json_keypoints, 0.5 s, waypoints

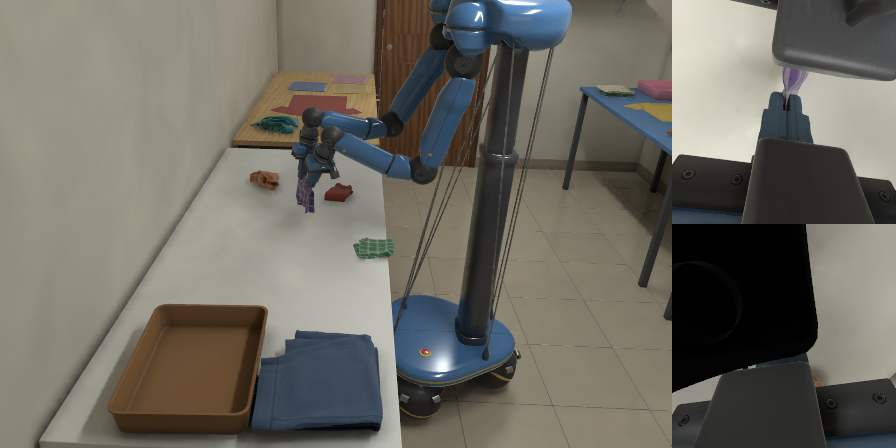R 586 -7 155, 17 0 -99, 87 47 15, 3. L 547 66 157, 34 -33 -88, -87 -47 -15, 4. Base. Camera 393 1942 950, 3 -89 -45, -100 -4 2
{"right": {"points": [565.5, -6.9, 273.5, 576.1, -12.2, 153.6, 595.9, -1.5, 157.0]}, "left": {"points": [506.5, 105.4, 263.2, 536.3, 60.3, 155.4, 557.5, 71.8, 159.2]}, "base": [0.0, 0.0, 0.000]}

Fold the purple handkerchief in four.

{"right": {"points": [555.1, -24.7, 275.3, 577.7, -26.1, 156.9, 598.5, -20.7, 163.0]}, "left": {"points": [527.1, 98.1, 267.1, 556.9, 52.3, 159.5, 580.8, 58.6, 166.5]}, "base": [0.0, 0.1, 0.000]}
